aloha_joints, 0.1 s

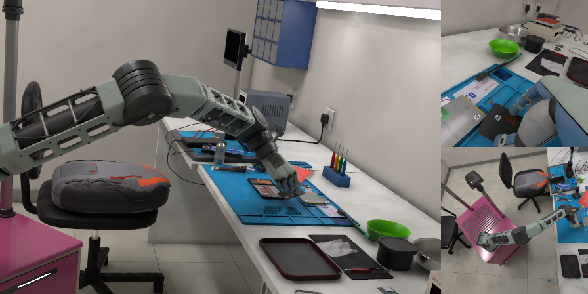R joints -37 56 48 70 91 -71 -38, 775 628 45, 24 43 -87, 86 -51 -1, 20, tips 13 14 105, 12 57 106, 6 36 57, -8 35 51, -18 34 46. Camera 1318 -753 521, -48 84 -25, 85 52 13
[-0.640, 0.974, 0.837, 1.215, 1.591, -1.233, -0.672, 0.25, 0.013, 0.014, 0.105, 0.012, 0.057, 0.106, 0.006, 0.036, 0.057, -0.008, 0.035, 0.051, -0.018, 0.034, 0.046]

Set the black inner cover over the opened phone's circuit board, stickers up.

[-0.761, 1.000, 0.815, 1.122, 1.629, -1.377, -0.603, 0.15, 0.013, 0.020, 0.104, 0.013, 0.051, 0.105, 0.006, 0.037, 0.057, -0.008, 0.035, 0.050, -0.017, 0.034, 0.046]
